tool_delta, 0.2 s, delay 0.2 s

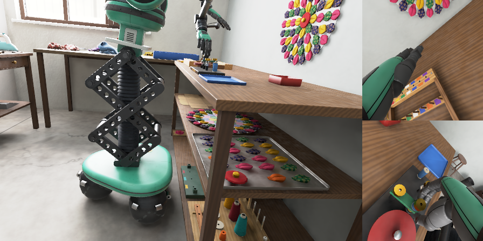R 135 24 1262, -1 100 0, 23 0 -97, 29, tips 15 25 124, 24 70 126, 7 69 125, -10 40 65, -21 39 59. L 213 -137 1571, 0 100 0, -100 0 -7, 29, tips 56 -104 74, 27 -143 97, 5 -153 102, -18 -145 97, -39 -121 88. Base. Camera 916, 3 31 95, 100 -9 0

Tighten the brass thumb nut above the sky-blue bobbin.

R502503498500501464501t500500500i500499500m500501500r500500501l500500500 L499501500500500500501t500500500i500499500m500500500r500500500l500498497 B500500500
